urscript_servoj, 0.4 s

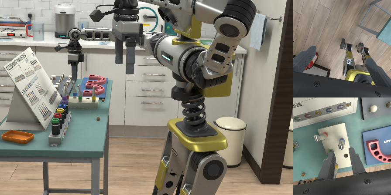R joints 68 87 -67 85 -91 91 13, 372 -549 139, 1 0 -100, -26 -97 0, 30. L joints -13 130 43 106 135 -99 40, 338 272 389, 0 0 -100, 0 -100 0, 110. Torso joints 473. Base. Camera 595 1270 626, -30 -91 -30, -95 30 5
servoj([1.1905, 1.5203, -1.1673, 1.4906, -1.5935, 1.5869, 0.2263]) # right
rq_move(185) # right
servoj([-0.2348, 2.2700, 0.7506, 1.8447, 2.3495, -1.7265, 0.6923]) # left
rq_move(0) # left
set_torso([0.473])
set_base([0.000, 0.000, 0.0000])

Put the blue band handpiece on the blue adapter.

servoj([1.0768, 1.5047, -1.2364, 1.4758, -1.5892, 1.4058, 0.2282]) # right
set_base([0.000, 0.000, -0.0002])
